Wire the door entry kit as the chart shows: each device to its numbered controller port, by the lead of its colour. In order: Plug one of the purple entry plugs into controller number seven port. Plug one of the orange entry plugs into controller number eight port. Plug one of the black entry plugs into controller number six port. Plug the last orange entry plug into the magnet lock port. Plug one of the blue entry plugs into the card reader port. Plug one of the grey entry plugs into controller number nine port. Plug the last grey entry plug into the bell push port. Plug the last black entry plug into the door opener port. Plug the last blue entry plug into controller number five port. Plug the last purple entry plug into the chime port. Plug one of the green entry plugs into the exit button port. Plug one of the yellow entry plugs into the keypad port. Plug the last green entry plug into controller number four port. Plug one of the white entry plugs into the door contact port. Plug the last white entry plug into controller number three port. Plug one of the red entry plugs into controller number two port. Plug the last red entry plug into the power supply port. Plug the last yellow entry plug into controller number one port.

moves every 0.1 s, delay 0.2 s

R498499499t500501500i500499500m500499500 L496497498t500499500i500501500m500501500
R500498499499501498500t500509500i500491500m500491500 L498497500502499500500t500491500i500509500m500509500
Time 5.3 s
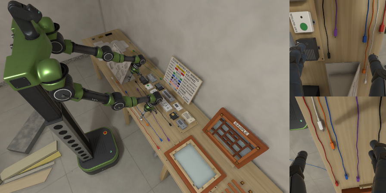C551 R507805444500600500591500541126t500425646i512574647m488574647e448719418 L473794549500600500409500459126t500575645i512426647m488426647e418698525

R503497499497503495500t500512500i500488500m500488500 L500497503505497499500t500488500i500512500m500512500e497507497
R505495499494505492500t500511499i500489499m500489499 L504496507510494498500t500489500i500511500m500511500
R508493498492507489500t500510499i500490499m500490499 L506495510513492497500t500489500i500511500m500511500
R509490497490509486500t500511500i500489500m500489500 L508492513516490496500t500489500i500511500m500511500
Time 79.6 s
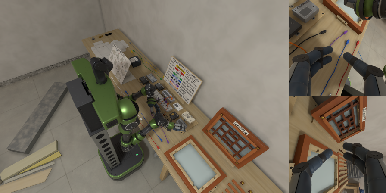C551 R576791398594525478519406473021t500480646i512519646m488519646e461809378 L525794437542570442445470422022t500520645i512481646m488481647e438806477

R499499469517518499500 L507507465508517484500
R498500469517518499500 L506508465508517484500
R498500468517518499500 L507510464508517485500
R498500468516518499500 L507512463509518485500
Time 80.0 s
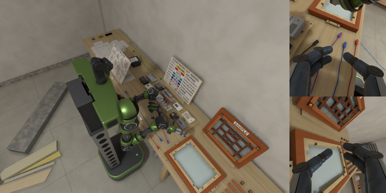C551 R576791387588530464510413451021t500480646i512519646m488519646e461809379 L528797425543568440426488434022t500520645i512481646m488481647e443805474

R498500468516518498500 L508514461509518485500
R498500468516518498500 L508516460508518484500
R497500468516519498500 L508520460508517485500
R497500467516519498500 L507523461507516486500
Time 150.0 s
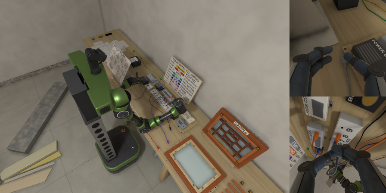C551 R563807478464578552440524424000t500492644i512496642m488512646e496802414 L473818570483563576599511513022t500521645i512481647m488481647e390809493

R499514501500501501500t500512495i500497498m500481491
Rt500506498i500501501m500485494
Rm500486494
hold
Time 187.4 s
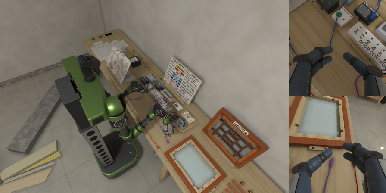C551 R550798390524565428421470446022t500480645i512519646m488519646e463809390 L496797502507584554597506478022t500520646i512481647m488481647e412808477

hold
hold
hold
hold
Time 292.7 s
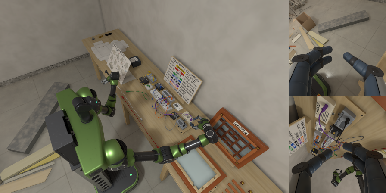C551 R597782414461572557459542419021t500480645i512519647m488519647e535782347 L399792533423564507534530589022t500520645i512480647m488481647e414816461

L565515505
L565517505
L563521504
L561524504
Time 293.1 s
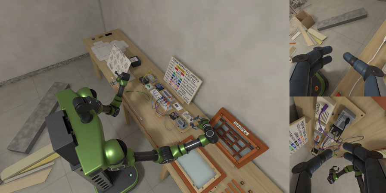C551 R597782414461572557459542419021t500480645i512519647m488519647e535782347 L421797535423564507534530589022t500520645i512480647m488481647e424814461

L556527504501500499500
L549529503
L539530503
L530530502
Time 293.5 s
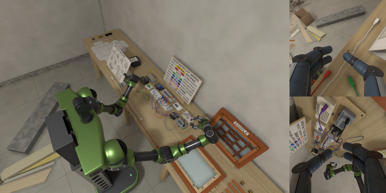C551 R597782414461572557459542419021t500480645i512519647m488519647e535782347 L441806537423564507533530589022t500520645i512480647m488481647e431811461

L520529501
L512525500
L505517500
hold
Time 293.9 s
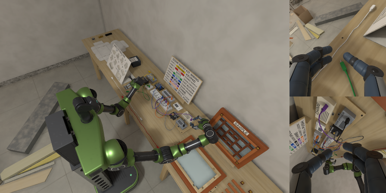C551 R597782414461572557459542419021t500480645i512519647m488519647e535782347 L449815538424564507533530589022t500520645i512480647m488481647e433811459

L500502500500500500500
hold
hold
hold
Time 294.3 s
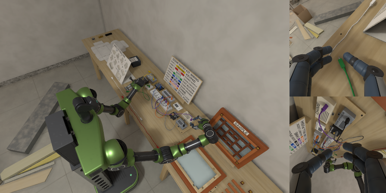C551 R597782414461572557459542419021t500480645i512519647m488519647e535782347 L450818538424564507533530589022t500520645i512480647m488481647e433811459

hold
hold
L498500500
hold
hold
L499499500
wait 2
L502510500
L504522500500501500500
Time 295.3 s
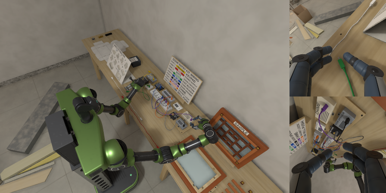C551 R597782414461572557459542419021t500480645i512519647m488519647e535782347 L450818538424564507533530589022t500520645i512480647m488481647e433811459

L505530499500502499500
L505530499500502499500
L504526499
L502521499500501500500
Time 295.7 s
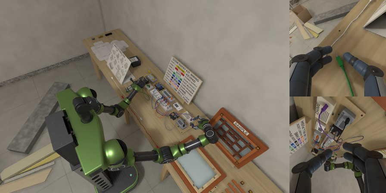C551 R597782414461572557459542419021t500480645i512519647m488519647e535782347 L451825538424564508534530589022t500520645i512480647m488481647e432812457

L501513499
hold
hold
L499502499
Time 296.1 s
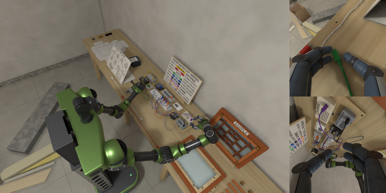C551 R597782414461572557459542419021t500480645i512519647m488519647e535782347 L452831538424564509535530589021t500519645i512480647m488481647e431813456

hold
Lt500502501
L499502499t500497501i500505500m500505500
hold
Lt500496500i500505500m500505500
Lt500495500i500505500m500505500
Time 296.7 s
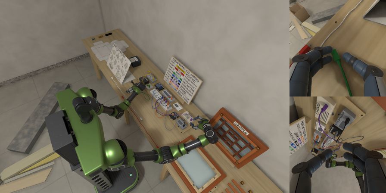C551 R597782414461572557459542419021t500480645i512519647m488519647e535782347 L452831538424564509535529589017t500518645i512483647m488483647e431813456

Li500505500m500505500
Lt500501501i500505500m500502500
Lt500502500i500505500m500500499
Li500505500
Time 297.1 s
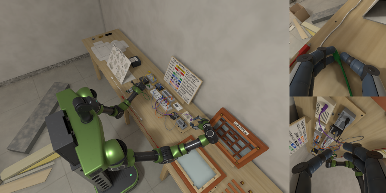C551 R597782414461572557459542419021t500480645i512519647m488519647e535782347 L452831538424564509535530589008t500513646i512488647m488487647e431813456

Li500505500
Lt500491497i500506497m500508497
Lt500482492i500512493m500516494
Lt500475486i500517489m500522490
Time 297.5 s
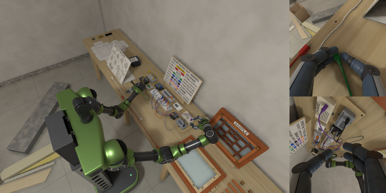C551 R597782414461572557459542419021t500480645i512519647m488519647e535782347 L452831538424564509535530589006t500513645i512494647m488486646e431813456

Lt500480488i500513492m500523489
Lt500482490i500510495m500525489
Lt500483491
Lm500525488
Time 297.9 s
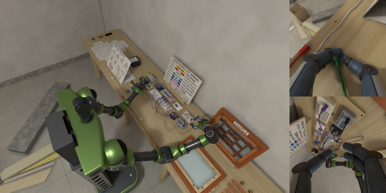C551 R597782414461572557459542419021t500480645i512519647m488519647e535782347 L452831538424564509535530589000t500507642i512502642m488486646e431813456

hold
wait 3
L500495499501500498500
L502487498504501496500
L505476498507502493500t500486494i500507496m500524489
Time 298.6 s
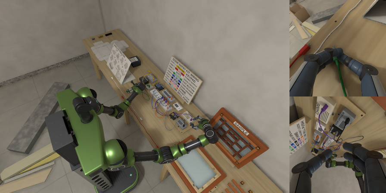C551 R597782414461572557459542419021t500480645i512519647m488519647e535782347 L452831538424564509535530589000t500507642i512502642m488486647e431813456

L508468496509503489500t500492497i500503498m500520491
L511464495509504486500t500497500i500499501m500515494
L512464494509506483500
L513464493509507481500t500495498
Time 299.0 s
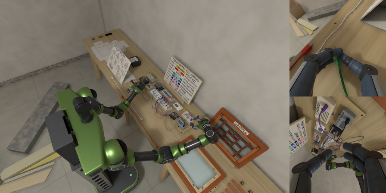C551 R597782414461572557459542419021t500480645i512519647m488519647e535782347 L454824538430570516540519590000t500508643i512501642m488487647e431814455

L515465492508508480500t500493497i500501499
L516465491507510480500
L517467489507511480500
L518469488506512480500
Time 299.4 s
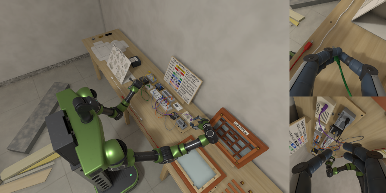C551 R597782414461572557459542419021t500480645i512519647m488519647e535782347 L460812536449581528550501587000t500510644i512501643m488487647e429815453

L520471487505513480500
L521472485505514481500
L522474483504515482500
L524477481503516482500t500492497i500502500m500516494
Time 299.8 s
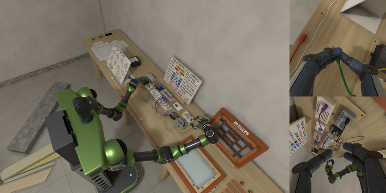C551 R597782414461572557459542419021t500480645i512519647m488519647e535782347 L467802532474588540560482578000t500510644i512500643m488487647e428817451

L525479480502517483500t500493498i500501500m500515494
L527482478500517483500t500490496i500503499m500517493
L528484477499518484500t500487494i500505497m500519491
L529487476498519485500t500485493i500507496m500521490
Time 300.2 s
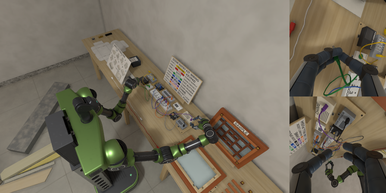C551 R597782414461572557459542419021t500480645i512519647m488519647e535782347 L476795526500589546568467565000t500510644i512501643m488487647e426818449

L530489475497520485500t500483491i500508495m500523489
L532491476496520486500t500481490i500509495m500525488
L534493476494520486500t500480489i500510494m500526486
L537495478492519487500t500481490
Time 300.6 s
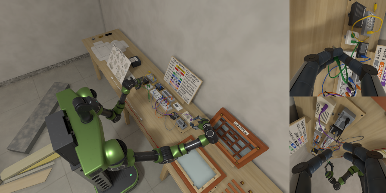C551 R597782414461572557459542419021t500480645i512519647m488519647e535782347 L487791518525588541574456551000t500509644i512503642m488487647e425819449

L539496480491519488500i500509495
L541497483489519489500
L543499487487519490500
L545499493485518491500
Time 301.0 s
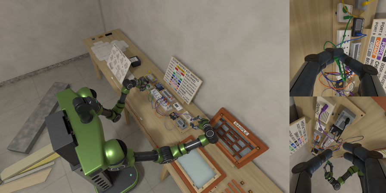C551 R597782414461572557459542419021t500480645i512519647m488519647e535782347 L500789510544586526577449538000t500508643i512503642m488487647e426818451

L547501499483516492500
L547503506482514494500
L546507511480512496500
L543512514479510499500
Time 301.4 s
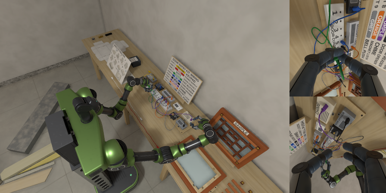C551 R597782414461572557459542419021t500480645i512519647m488519647e535782347 L516789507555583501579447531000t500508643i512503642m488487647e432812458

L538519516478508501500
L532526515478506503500
L525531514480503506500
L518535511483502508500
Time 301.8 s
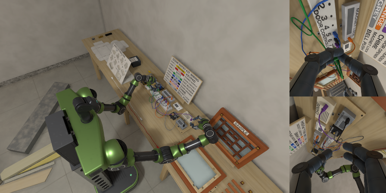C551 R597782414461572557459542419021t500480645i512519647m488519647e535782347 L531794511554580474583455534000t500508643i512503642m488487647e439804467

L512536508486501509500
L507534504489500508500
L504529502492500507500
L501521501494499505500t500484493i500507496
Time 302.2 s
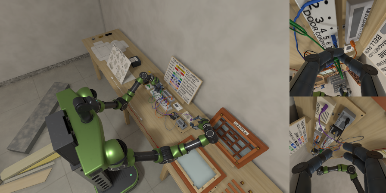C551 R597782414461572557459542419021t500480645i512519647m488519647e534782347 L537805515546577456587470539000t500508643i512503642m488487647e443798471

L500512500t500490496i500503498m500521489
L499505500t500496499i500498501m500517492
L499501500500500501500
Lt500494498m500516493
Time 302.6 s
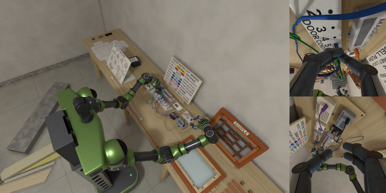C551 R597782414461572557459542419021t500480645i512519647m488519647e534782347 L538812515542576451588477541000t500509644i512503642m488488646e443797472

hold
L499499499501500499500
L499499500502500498500
L499499501504500496500
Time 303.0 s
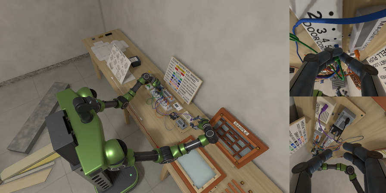C551 R597782414461572557459542419021t500480645i512519647m488519647e535782347 L538813515542577451588478541000t500511645i512501643m488488646e443797472

L499499502506500494500
L498500501508500493500
L498501501507500493500
L499501500506500494500
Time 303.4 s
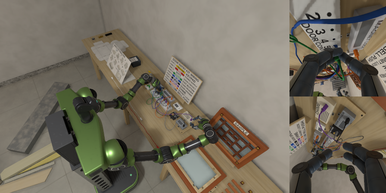C551 R597782414461572557459542419021t500480645i512519647m488519647e535782347 L538813516545577455587472540000t500511645i512501643m488488646e442799470

hold
hold
L499500499
hold
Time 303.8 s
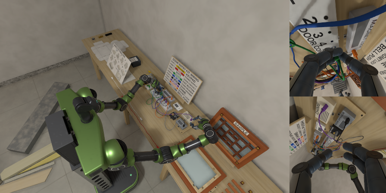C551 R597782414461572557459542419021t500480645i512519647m488519647e535782347 L538813516550577460585464538000t500511645i512501643m488488646e440801469

hold
hold
L499502499501500499500
L498505499502500499500
L498507499
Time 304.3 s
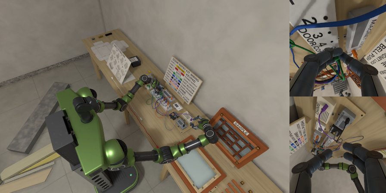C551 R597782414461572557459542419021t500480645i512519647m488519647e535782347 L538814516550577460585464538000t500511645i512501643m488488646e440801469

L499506499501500499500
L500506500
L500506499
L499507499
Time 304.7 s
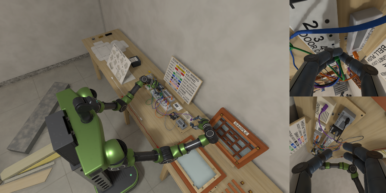C551 R597782414461572557459542419021t500480645i512519647m488519647e535782347 L538816516551577462585462537000t500511645i512501643m488488646e439803468

L499507498
L499509498t500491496i500501499
L499509498t500488495i500503498m500517492
L499509499t500485493i500505498m500518492
